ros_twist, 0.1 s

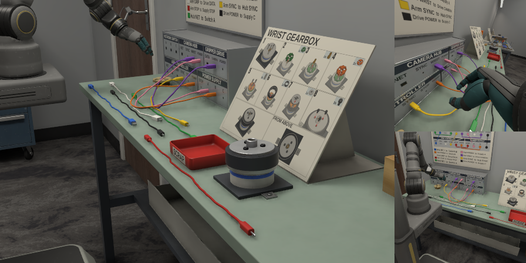R 490 87 948, 59 6 -80, 11 -99 0, 12, tips 13 22 104, 13 57 106, 6 36 61. Base. Camera -33 -1678 1224, 35 89 -30, 93 -38 -4

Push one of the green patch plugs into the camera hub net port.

twist: {linear: {x: 0.016, y: -0.060, z: -0.005}, angular: {x: -0.02, y: 0.00, z: 0.63}}
gripper: {position: 0.012}
thumb: {thumb_x: 0.000, thumb_y: 0.000, thumb_z: 0.000}
index: {index_x: 0.000, index_y: 0.000, index_z: 0.000}
middle: {middle_x: 0.000, middle_y: 0.000, middle_z: 0.000}
cmd_vel: {linear: {x: 0.000, y: 0.000}, angular: {z: 0.00}}
